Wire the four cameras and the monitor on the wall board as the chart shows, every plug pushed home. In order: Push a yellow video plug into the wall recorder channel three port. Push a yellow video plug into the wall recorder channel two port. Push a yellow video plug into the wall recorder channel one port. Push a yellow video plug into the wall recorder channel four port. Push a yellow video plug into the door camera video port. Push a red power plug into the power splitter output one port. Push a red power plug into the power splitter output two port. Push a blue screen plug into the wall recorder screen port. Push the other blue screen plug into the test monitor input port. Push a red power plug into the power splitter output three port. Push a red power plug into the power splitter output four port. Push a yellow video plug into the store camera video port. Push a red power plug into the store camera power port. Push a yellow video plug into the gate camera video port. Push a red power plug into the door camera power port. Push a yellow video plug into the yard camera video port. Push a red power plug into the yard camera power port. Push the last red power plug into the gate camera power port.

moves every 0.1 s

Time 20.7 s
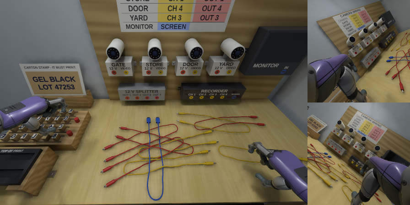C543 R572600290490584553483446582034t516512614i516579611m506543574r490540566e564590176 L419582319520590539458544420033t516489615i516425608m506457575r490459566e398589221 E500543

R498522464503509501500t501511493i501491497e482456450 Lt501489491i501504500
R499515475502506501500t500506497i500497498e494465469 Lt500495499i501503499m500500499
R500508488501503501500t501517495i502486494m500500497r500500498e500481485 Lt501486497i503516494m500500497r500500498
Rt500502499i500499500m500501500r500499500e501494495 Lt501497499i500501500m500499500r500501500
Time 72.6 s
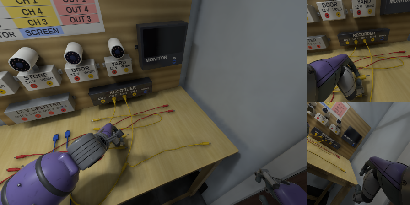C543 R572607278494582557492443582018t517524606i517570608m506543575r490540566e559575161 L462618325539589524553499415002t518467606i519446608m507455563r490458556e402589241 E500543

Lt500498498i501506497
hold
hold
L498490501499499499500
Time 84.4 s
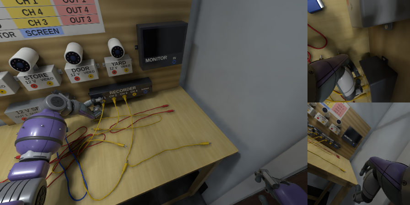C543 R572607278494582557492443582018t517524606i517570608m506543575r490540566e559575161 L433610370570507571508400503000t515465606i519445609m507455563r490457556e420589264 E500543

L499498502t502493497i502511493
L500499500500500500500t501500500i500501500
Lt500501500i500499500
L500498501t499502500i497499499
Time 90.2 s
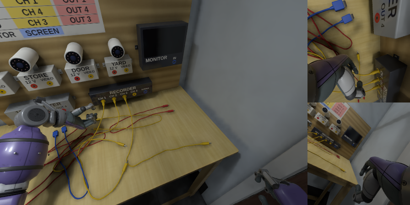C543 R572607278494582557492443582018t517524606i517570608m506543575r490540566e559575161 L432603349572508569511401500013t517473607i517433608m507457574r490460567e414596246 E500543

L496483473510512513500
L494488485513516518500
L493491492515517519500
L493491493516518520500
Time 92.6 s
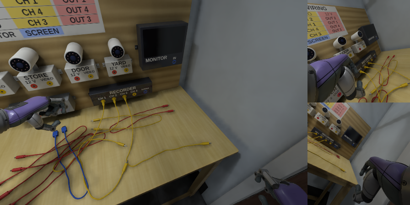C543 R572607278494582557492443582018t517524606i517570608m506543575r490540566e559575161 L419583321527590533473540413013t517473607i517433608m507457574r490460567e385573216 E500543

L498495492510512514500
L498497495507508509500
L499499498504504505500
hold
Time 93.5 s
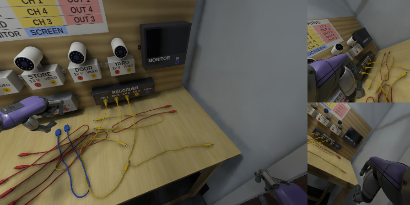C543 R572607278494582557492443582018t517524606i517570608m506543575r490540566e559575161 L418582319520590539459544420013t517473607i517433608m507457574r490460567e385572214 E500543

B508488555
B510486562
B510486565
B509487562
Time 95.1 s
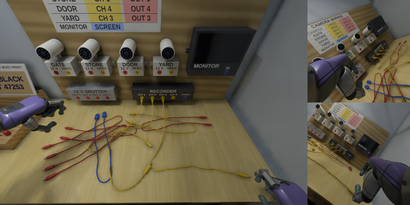C543 R572607278494582557492443582018t517524606i517570608m506543575r490540566e560574161 L418582319520590539459544420013t517473607i517433608m507457574r490460567e384572213 E500543

Re538475495
Re542472497
Re534477501
Re525483502
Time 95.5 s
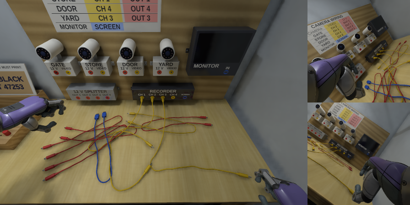C543 R572607278494582557492443582018t517524606i517570608m506543575r490540566e576564160 L418581319520590539459544420013t517473607i517433608m507457574r490460567e384572213 E500543

Re518488503
Re513491502
hold
Re507495502
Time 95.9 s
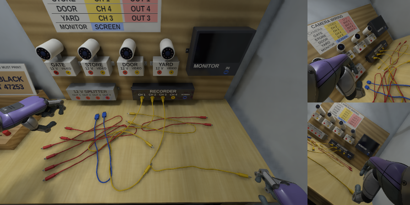C543 R572607278494582557492443582018t517524606i517570608m506543575r490540566e581560161 L418581319520590539459544420013t517473607i517433608m507457574r490460567e384572213 E500543

hold
hold
Re504497501
Rt500501500i500499500
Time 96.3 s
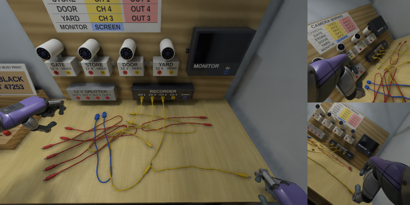C543 R572607278494582557492443582018t517524606i517570608m506543575r490540566e584558161 L418582319520590539459544420013t517473607i517433608m507457574r490460567e384573213 E500543

R499500507499503502500i500498499e497511504
R499501518498508505500t501509497i502491496m500500498r500500498e488530508
R498501531496514509500t500503500i500497500m500500499r501500500
R498501542495519513500t501507498i501493498m500500499r500500499
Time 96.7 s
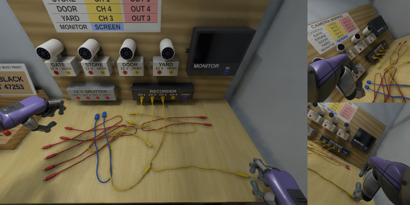C543 R571608286494583555506446584009t517530605i518564606m506543573r490540565e578571166 L418581319520590539459544420013t517473607i517433608m507457574r490460567e384572213 E500543

R496501550494521515500t500495501i499502502r500500501e454578554
R495501553494523516500t500497501m500500501e463567568
R496501554493524516500e476552576
R497500553493523516500t500500501e487537579
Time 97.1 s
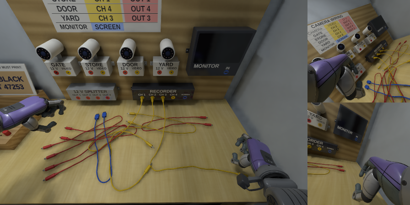C543 R569609311491587548550462578013t517527606i517566608m506543574r490540566e563600193 L418582319520590539459544420013t517473607i517433608m507457574r490460567e384572213 E500543

R496500552494524516500e491525580
R495501549494525515500e494514575
R492501543495526514500e494506569
R488500536496526513500e493499560
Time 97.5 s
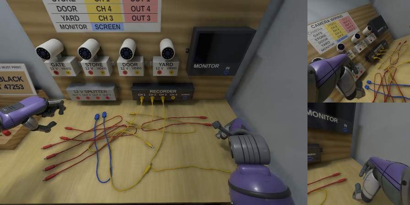C543 R567609329489589545579481558012t517528607i517566608m506543574r490540566e559607226 L418581319520590539459544420013t517473607i517433608m507457574r490460567e384572213 E500543

R485501527497527511500e492496551
R482502519498527509500e491494544
R478502511499529507500e485493538
R476502503500529505500e472493530
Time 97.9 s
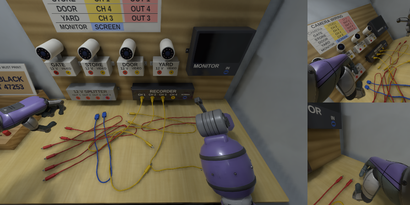C543 R558610338497589546599495516012t517528607i517566608m506543574r490540566e554605245 L418582319520590539459544420013t517473607i517433608m507457574r490460567e384573213 E500543

R473502498500529503500e461494524
R471502494499529503500e465492524
R472502493500528502500e469489522
R475503494500527502500e456488515
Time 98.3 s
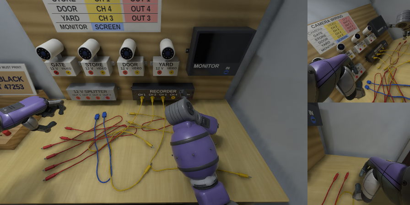C543 R546611335514589544596499473012t517528607i517566608m506543574r490540566e539601255 L418581319520590539459544420013t517473607i517433608m507457574r490460567e384572213 E500543

R481509495499519502500e461491507
R489515497499509501500e485497501
R497514499500503500500e501500499
R500508500500501500500e503500499
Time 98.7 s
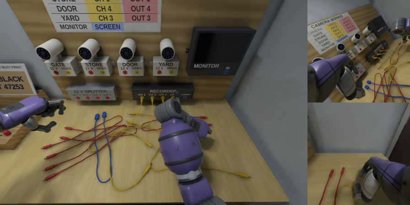C543 R542616334518589541591500459012t517528607i517566608m506543574r490540566e529599257 L418581319520590539459544420013t517473607i517433608m507457574r490460567e384572213 E500543

R500503500
hold
hold
hold
R503507506500498500500e508501503
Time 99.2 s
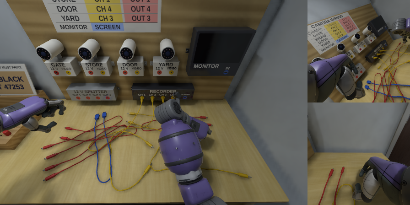C543 R542616334518589541591500459012t517528607i517566608m506543574r490540566e529599257 L418582319520590539459544420013t517473607i517433608m507457574r490460567e384572213 E500543

R505514511500497500500e515501506
R506517512500497500500e518500507
R506516511500497500500e517499506
R504514509e512499505
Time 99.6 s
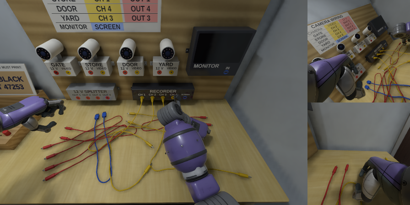C543 R545623339517589542593499463012t517528607i517566608m506543574r490540566e536599259 L418581319520590539459544420013t517473607i517433608m507457574r490460567e384572213 E500543

R503513507e508499504
R502512506e507499504
R502509505e506498503
R501505503e504499501
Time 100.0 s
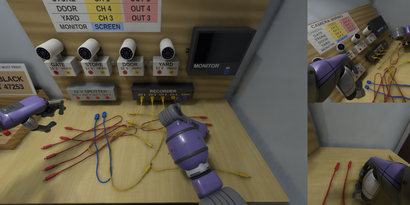C543 R546628342517589542593500464012t517528607i517566608m506543574r490540566e539598261 L418581319520590539459544420013t517473607i517433608m507457574r490460567e384572213 E500543

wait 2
R500501500t500499500
Rt500502500i500497500
Rt500505500i501495500
Rt500504500
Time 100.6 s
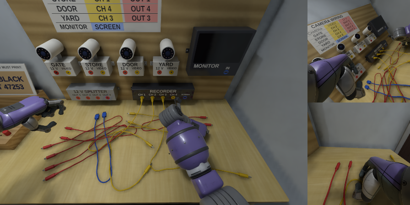C543 R546628342517589542593500464009t518529606i518564608m506543574r490540566e540598262 L418581319520590539459544420013t517473607i517433608m507457574r490460567e384572213 E500543

Rt500503500i501495500
Ri500495500
Rt499502500i500495500
Rt499502500i500495500
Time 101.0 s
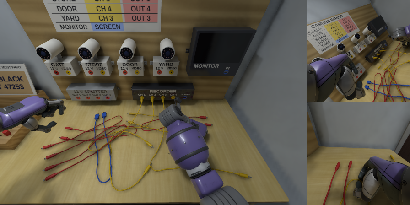C543 R546628342517589542593500464003t518533606i518558608m506543574r490540566e540598262 L418581319520590539459544420013t517473607i517433608m507457574r490460567e384572213 E500543

Rt500503500i501495500
Rt500503500i501495500
Rt500503500i501495500
Rt499503500i500495499
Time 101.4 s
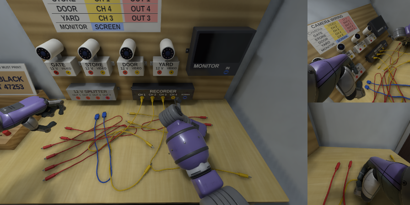C543 R546628342517589542593500464000t518536606i519553608m506543574r490540566e540598262 L418581319520590539459544420013t517473607i517433608m507457574r490460567e384572213 E500543

Rt499503500i500496499
Rt499503501i500496499
Rt500504500
Rt500505500
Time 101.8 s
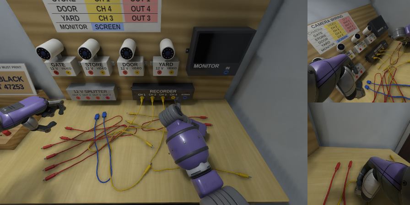C543 R546628342517589542593500464000t518537607i519551609m506543574r490540566e540598262 L418581319520590539459544420013t517473607i517433608m507457574r490460567e384572213 E500543

Rt500502499i501497498
Rt501507496i502493495m500500498r500500498
Rt502511493i503489492m500500497r500500497
Rt501513493i502488491m500500497
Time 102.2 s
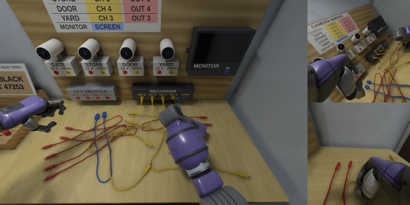C543 R546628342516589542593500464000t518538607i520551608m506543572r490540564e540598262 L418581319520590539459544420013t517473607i517433608m507457574r490460567e384572213 E500543

Rm500500497r500500497
Rm500500497r500500497
Rm500500497
Rm500500497r500500497e505500501
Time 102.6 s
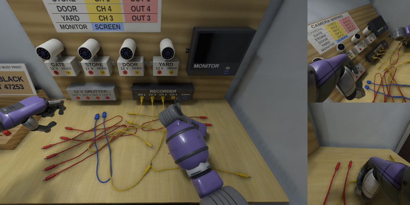C543 R546628342517589542593500464000t518538607i520551608m506543568r490540560e540598262 L418581319520590539459544420013t517473607i517433608m507457574r490460567e384572213 E500543

Rm500500497
Rm500500497r500501497
R501500500m500500497
R501498500r500501498
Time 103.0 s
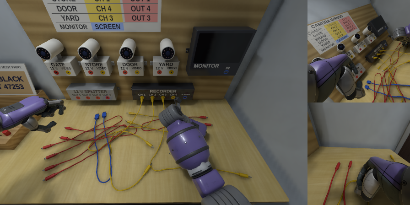C543 R546628342516589542593500464000t518538607i520551608m506543565r490541557e541598262 L418581319520590539459544420013t517473607i517433608m507457574r490460567e384572213 E500543

R501495500m500501498r500501499
R500493500t501509495i502491494r500501499
R500493500t500506497i501493496m500501499r500501499
R500494500m500501499r500501499
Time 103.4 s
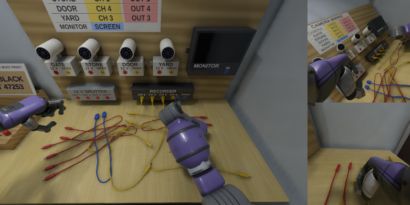C543 R546625342516589542593500464000t517538607i519551609m506545563r490542556e541598263 L418581319520590539459544420013t517473607i517433608m507457574r490460567e384572213 E500543

R500496500
hold
hold
hold
R510494498502496498500
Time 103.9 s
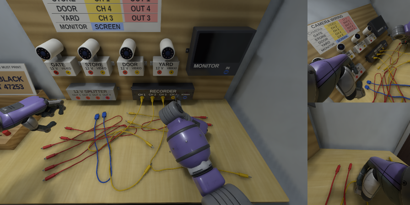C543 R546624342517589542593500464000t517538607i519551609m506545562r490543556e541597263 L418581319520590539459544420013t517473607i517433608m507457574r490460567e384572213 E500543

R520487494503492496500
R529482490504489495500
R533479489505488494500e541507478
R536477489506487493500e543504475
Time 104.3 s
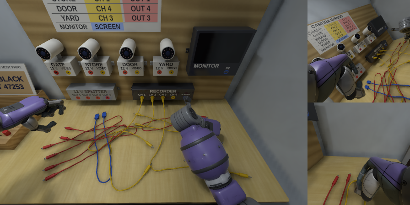C543 R557617339516585550597495478000t517538607i519551609m506545562r490543556e554601255 L418581319520590539459544420013t517473607i517433608m507457574r490460567e384572213 E500543

R535477489506487493500e531505470
R533475489506487492500e519507467
R529471488507488490500t501507496i502493495e521504470
R517465489508489488500e525499479
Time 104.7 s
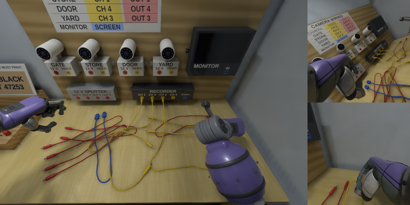C543 R571605334515578561599484497000t517538607i519551609m506545562r490543556e566603242 L418582319520590539459544420013t517473607i517433608m507457574r490460567e384573213 E500543

R505461490508491487500t501506496e522496488
R494460491508494487500e514496496
R487462492509496487500t501508496e507497502
R484462493509497487500t501509495i502491494e496501503
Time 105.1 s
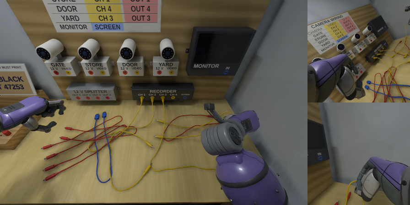C543 R570588330522566572594465504000t518538607i519550608m506545562r490543556e573601240 L418581319520590539459544420013t517473607i517433608m507457574r490460567e384572213 E500543

R484461494508497488500t501510494i502490493e489503502
R484461494508496488500t501511493i502489492e493501505
R483462493508496488500t502512493e499499509
R482464494508497488500t501513493i502488491e500497513
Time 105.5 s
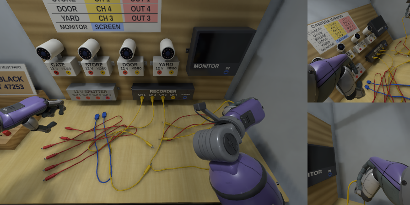C543 R563570328529552581585448503000t518538607i520550608m506545562r490543556e570602242 L418582319520590539459544420013t517473607i517433608m507457574r490460567e384572213 E500543

R481463496507497489500
R478463496506497491500
R476464497505497492500t501511493i502489492e476502516
R475466498504497493500t500507496i501492495e472501516
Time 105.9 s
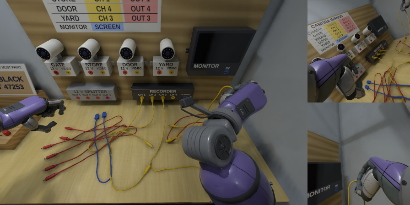C543 R554553326532540586577436501000t518538607i520550608m506545562r490543556e564601250 L418582319520590539459544420013t517473607i517433608m507457574r490460567e384572213 E500543

R474467499503497494500t501509495i502491494e478495523
R474467499503497494500t501510494i502490493e485489530
R474467499503497494500t501511493i502489492e484488530
R474466499503497494500t501510494i502490493e480488528
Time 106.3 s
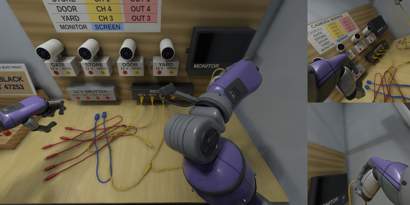C543 R542538325531533589570429501000t518538607i519550608m506545562r490543556e555598262 L418582319520590539459544420013t517473607i517433608m507457574r490460567e384572213 E500543

R475468499503497494500t501506497i502494496e479487525
R479474499502498495500t501507496i502493495
R485481499502499496500t500508495i500492494
R492489499501499498500t500510495i500491494
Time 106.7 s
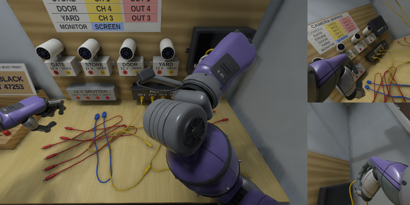C543 R533526325531527591565424501000t518538607i519550608m506545562r490543556e546593270 L418581319520590539459544420013t517473607i517433608m507457574r490460567e384572213 E500543

Rt501507497i502494496
hold
hold
hold
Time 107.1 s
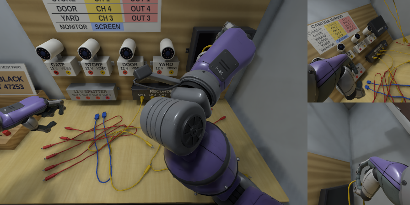C543 R532525325531527591564423501000t520538607i524549608m506545562r490543556e546592271 L418581319520590539459544420013t517473607i517433608m507457574r490460567e384572213 E500543

hold
hold
hold
hold
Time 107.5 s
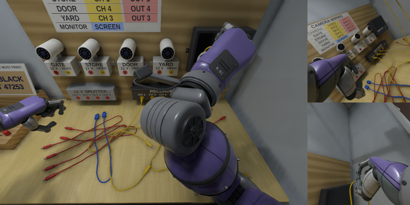C543 R532525325531527591564423501000t517539607i523548607m506545562r490543556e546592271 L418581319520590539459544420013t517473607i517433608m507457574r490460567e384572213 E500543

hold
Rt502507496i498495497
Rt502508495i498494496
Rt502509495i499492495
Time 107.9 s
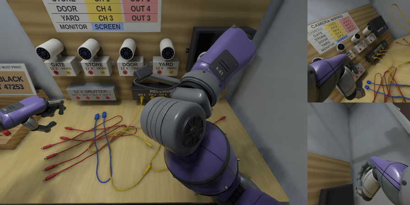C543 R532525325531527591564423501000t516539606i519549608m506545562r490543556e546592271 L418581319520590539459544420013t517473607i517433608m507457574r490460567e384572213 E500543

Rt502511494i502490493
Rt502509495i501494495
Rt502508496i501495496
Rt502503498i500499498m500501498r500501498
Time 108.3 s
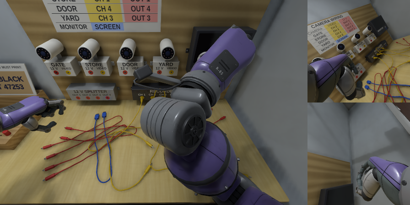C543 R532525325531527591564423501000t516540606i521549607m506545562r490543556e546592271 L418581319520590539459544420013t517473607i517433608m507457574r490460567e384572213 E500543

Rt501500499i498501499m500500501r500500501
Ri499501500m500499503r500499503
Rm500498505r500498504
Rm500499504r500499503
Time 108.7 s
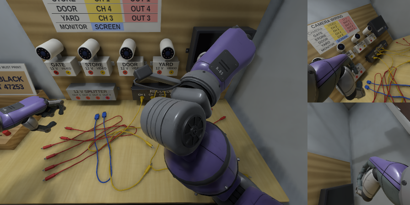C543 R532525325531527591564423501000t517539606i520551607m506544565r490542558e546592271 L418581319520590539459544420013t517473607i517433608m507457574r490460567e384572213 E500543

Rm500500503r500499502
Ri500499499m500500502 L508502500499501500500
Rt501502499r500500501 L519505501497502500500
Rr500500501 L533508502495504499500
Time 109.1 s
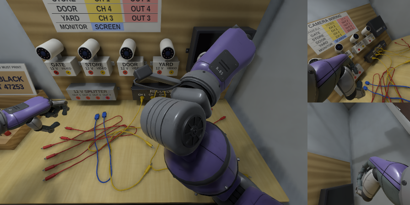C543 R532525325531527591564423501000t517539606i520551607m506544568r490541560e546592271 L422582319520591537458542420013t517473607i517433608m507457574r490460567e384572215 E500543

L546511503493506499500
L554513503492507499500e501502534
L557514503491507499500e510512539
L558514503491507498500e519520542
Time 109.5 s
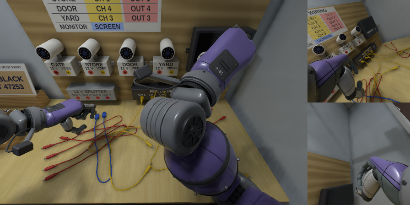C543 R532525325531527591564423501000t517539606i520551607m506544568r490541560e546592271 L444588320525594524451533419013t517473607i517433608m507457574r490460567e384573228 E500543

L558513504491507498500e526523543
L559514504491507499500e533524542
L558514503491507499500e536522539
L559515503491507498500
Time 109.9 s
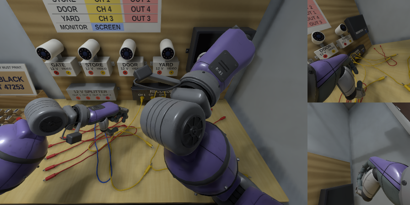C543 R532526325531527591564423501000t517539606i520551607m506544568r490541560e546592271 L470595322528596507443523421013t517473607i517433608m507457574r490460567e398583247 E500543

L558514504491507498500
L558513504491507499500
L558514503491507499500
Ri500498500 L557514503492507499500
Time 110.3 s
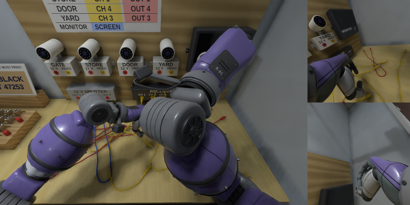C543 R532525325531527591564423501000t517539606i520551607m506544568r490541560e546592271 L496601323530595490435513425013t517473607i517433608m507457574r490460567e416589262 E500543

L558514503492506498500
L559515503491506498500
L559515503491507499500e544493524
L555514503492507499500e539488523
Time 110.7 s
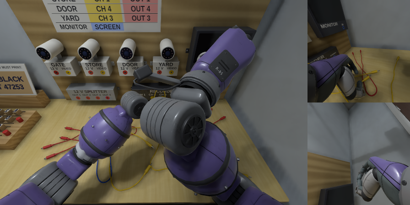C543 R532525325531527591564423501000t517539606i520550607m506544568r490541560e546592271 L521607324529592474428504431013t517473607i517433608m507457574r490460567e436588273 E500543

Ri500499499 L551515504493506498500e541489518
L535516503495503498500
L516518501498501499500
L503514501
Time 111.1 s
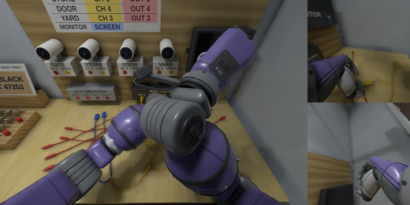C543 R532525325531527591564424501000t517539606i520550607m506544568r490541560e546592271 L537614324529589465423500436013t517473607i517433608m507456574r490460567e449585278 E500543

L500507501
hold
hold
hold
